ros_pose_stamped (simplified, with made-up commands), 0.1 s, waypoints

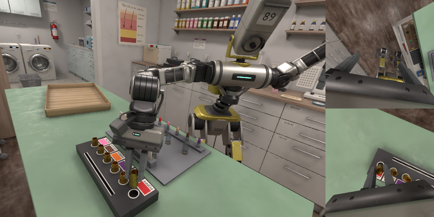R 568 -479 96, 25 -6 -97, -25 -97 0, 21. L 337 222 305, 0 0 -100, 0 -100 0, 110. Base. Camera 884 -457 398, -92 9 -37, 6 99 9
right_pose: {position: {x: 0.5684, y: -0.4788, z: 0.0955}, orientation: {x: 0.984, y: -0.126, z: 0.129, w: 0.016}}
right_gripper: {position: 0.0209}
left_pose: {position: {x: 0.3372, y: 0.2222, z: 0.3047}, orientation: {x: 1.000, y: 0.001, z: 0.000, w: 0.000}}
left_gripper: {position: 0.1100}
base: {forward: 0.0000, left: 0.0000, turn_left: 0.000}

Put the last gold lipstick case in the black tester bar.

right_pose: {position: {x: 0.5684, y: -0.4785, z: 0.0678}, orientation: {x: 0.984, y: -0.127, z: 0.128, w: 0.015}}
right_gripper: {position: 0.0000}
base: {forward: -0.0002, left: -0.0001, turn_left: 0.000}
